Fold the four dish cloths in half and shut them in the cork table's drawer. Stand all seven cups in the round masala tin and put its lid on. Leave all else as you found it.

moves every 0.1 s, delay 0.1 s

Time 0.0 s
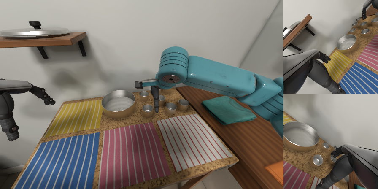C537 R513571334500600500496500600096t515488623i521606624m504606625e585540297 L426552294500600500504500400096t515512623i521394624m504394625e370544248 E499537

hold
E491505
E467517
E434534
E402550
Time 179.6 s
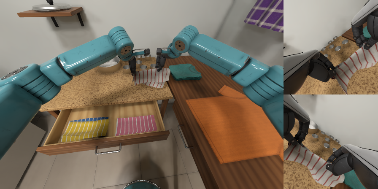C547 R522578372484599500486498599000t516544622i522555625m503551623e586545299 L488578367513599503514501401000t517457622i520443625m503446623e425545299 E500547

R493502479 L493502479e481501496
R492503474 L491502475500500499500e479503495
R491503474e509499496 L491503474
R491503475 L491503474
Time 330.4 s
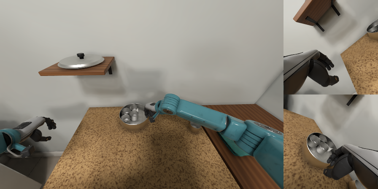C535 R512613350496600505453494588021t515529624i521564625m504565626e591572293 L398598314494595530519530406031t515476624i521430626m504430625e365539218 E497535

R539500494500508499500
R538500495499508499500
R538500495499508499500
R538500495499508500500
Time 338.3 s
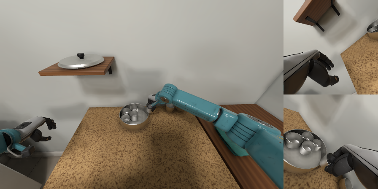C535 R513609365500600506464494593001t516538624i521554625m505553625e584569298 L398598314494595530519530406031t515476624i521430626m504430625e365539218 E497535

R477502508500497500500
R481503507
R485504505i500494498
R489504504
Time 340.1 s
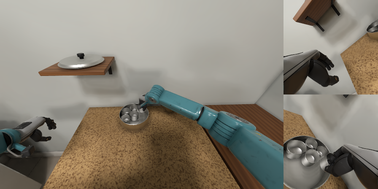C535 R501613369499600508461492592000t516538624i521554625m505553625e570570300 L398598314494595530519530406031t515476624i521430626m504430625e365539218 E497535

R500507500
R500509500
R500511500
R500512500
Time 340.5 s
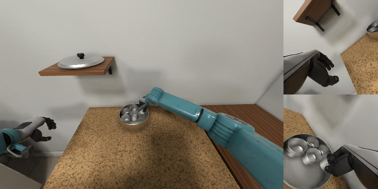C535 R501616369499600508461493592000t516538624i521554625m505553625e570571300 L398598314494595530519530406031t515476624i521430626m504430625e365539218 E497535

R500512500
R500512500
R500512500
R500509502
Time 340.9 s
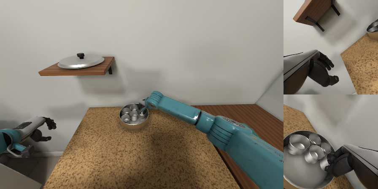C535 R501621369499600508461492592000t516538624i521554625m505553625e569573299 L398598314494595530519530406031t515476624i521430626m504430625e365539218 E497535

R499505503
R497503504
R498503504
R499503503
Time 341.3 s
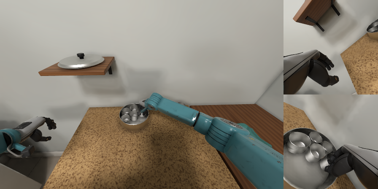C535 R501624371499600508461493592000t516538624i521554625m505553625e568574299 L398598314494595530519530406031t515476624i521430626m504430625e365539218 E497535

R500502501
hold
hold
hold
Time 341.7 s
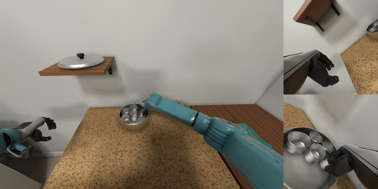C535 R500625371499600508461492592000t516538624i521554625m505553625e567575299 L398598314494595530519530406031t515476624i521430626m504430625e365539218 E497535

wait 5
Rt501504499i500497499m500499500
Rt500501500i500499500m500499500
R500501500t500499500i500501500m500501500
Rt500498500i500502500m500502500
Rt500498500i500502500m500503500
R500500500t500497500i500503500m500503500
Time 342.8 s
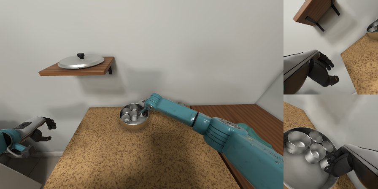C535 R500625371499600508461492592003t516537624i521555626m505555626e567575299 L398598314494595530519530406031t515476624i521430626m504430625e365539218 E497535

Rt500493500i500508500m500509500
Ri500508500
Rt499496500
Rt499498500
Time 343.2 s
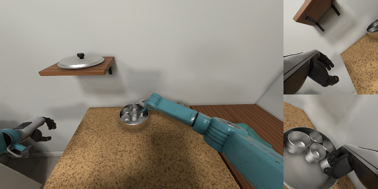C535 R500625371499600508461492592016t516531624i522562625m505562626e567575299 L398598314494595530519530406031t515476624i521430626m504430625e365539218 E497535

hold
hold
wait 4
R500489500
R500479500
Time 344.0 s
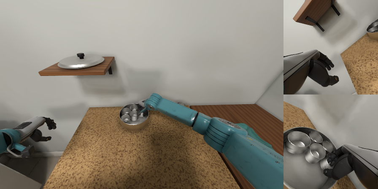C535 R500625371500600508461493592020t515529624i522565626m505564626e567575299 L398598314494595530519530406031t515476624i521430626m504430625e365539218 E497535

R503476501e507487505
R508479502
R516485504500498500500
R523491505499496500500
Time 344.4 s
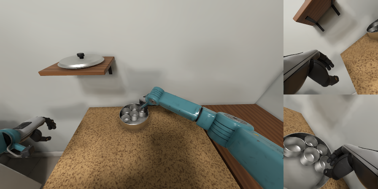C535 R502615372499600508460492591020t515529624i522565626m505564626e569570300 L398598314494595530519530406031t515476624i521430626m504430625e365539218 E497535

R529496507499495500500
R532498508499495500500
R534500508499495500500
R534500508499495500500
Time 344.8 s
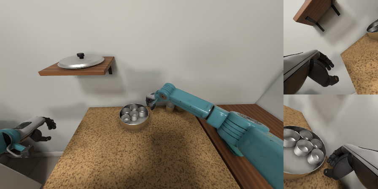C535 R515613375499600507454493588020t515529624i522565626m505564626e578568299 L398598314494595530519530406031t515476624i521430626m504430625e365539218 E497535

R535500508499495500500
R534500508499495500500
R534500508499495500500
R534500508499495500500
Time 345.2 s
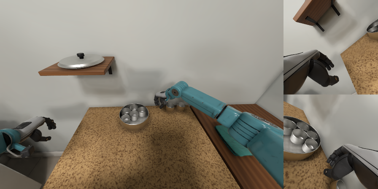C535 R529613378498600506447494585020t515529624i522565626m505564626e585567298 L398598314494595530519530406031t515476624i521430626m504430625e365539218 E497535

R534500508499495500500
R533500508499495500500e507493499
R532501508499495500500
R529503507499496500500
